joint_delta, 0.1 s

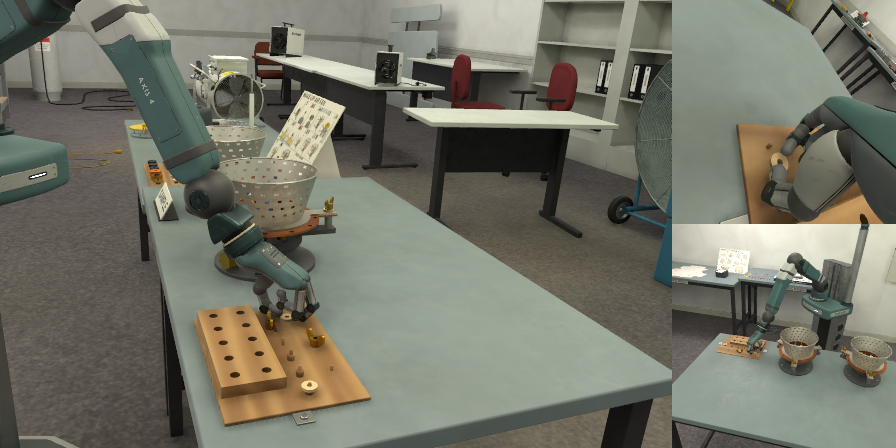R joints -12 51 102 -11 9, 645 149 -2, 1 10 -100, 100 9 2, 7, tips 18 31 107, 18 61 109, 6 44 65. Torso joints 640. Base. Camera 1071 -599 459, -40 86 -32, 90 44 5

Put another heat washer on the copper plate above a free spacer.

R500499500502500493t500503498i501495498m500500499 B500500500
